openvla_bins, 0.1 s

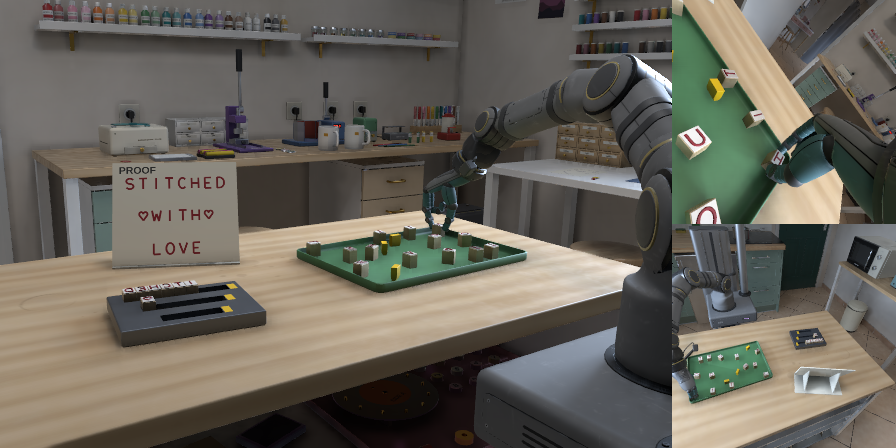R 196 0 1260, -1 98 22, -74 -15 65, 9, tips 13 23 104, 13 53 106, 6 36 63. Base. Camera 307, 1 -97 -22

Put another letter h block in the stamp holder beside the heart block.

128 126 127 128 128 128 0 128 130 127 128 126 126 129 128 127 128 128 128
